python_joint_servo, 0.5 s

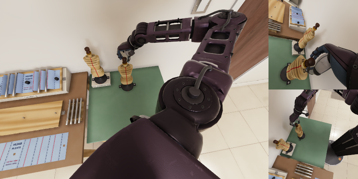R joints 84 90 -100 115 68 -41 26, 429 -358 291, 0 1 -100, 99 16 0, 34, tips 13 16 105, 20 62 106, 5 62 105, -8 34 52, -18 33 48. Torso joints 776. Base. Head -49 61. Camera 93 -54 739, 32 -37 -87, -76 -65 0
arm.servo_j([1.465, 1.571, -1.745, 2.013, 1.185, -0.712, 0.450])
arm.gripper.move(0.034)
arm.move_thumb(0.013, 0.016, 0.105)
arm.move_index(0.020, 0.062, 0.106)
arm.move_middle(0.005, 0.062, 0.105)
arm.move_ring(-0.008, 0.034, 0.052)
arm.move_little(-0.018, 0.033, 0.048)
torso.move(0.776)
base.move(0.000, 0.000, 0.000)
head.move(-0.858, 1.058)

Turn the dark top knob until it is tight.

arm.servo_j([1.462, 1.569, -1.739, 1.995, 1.250, -0.697, 0.340])
arm.gripper.move(0.022)
arm.move_thumb(0.013, 0.021, 0.105)
arm.move_index(0.020, 0.056, 0.106)
arm.move_middle(0.006, 0.052, 0.105)
arm.move_ring(-0.008, 0.034, 0.055)
arm.move_little(-0.018, 0.033, 0.050)
head.move(-0.857, 1.058)
